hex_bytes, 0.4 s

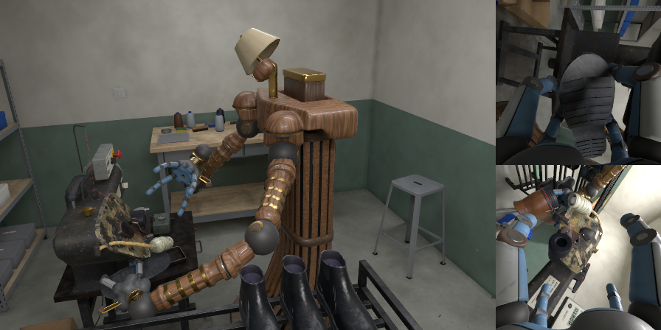R -343 643 1415, -41 27 -87, -29 -94 -16, 195, tips 0 -110 179, 110 0 179, 0 110 179, -110 0 179. L -485 896 1168, -48 32 81, -77 -60 -22, 96, tips 0 77 178, 39 -8 178, 2 -38 178, -75 12 178. Base. Camera 1823, -1 36 93, 100 4 0

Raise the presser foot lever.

9798479F38D959FA8D00080080080080080080080080080080080080080080080080080080095F800800800800800800800800800800800800800800800
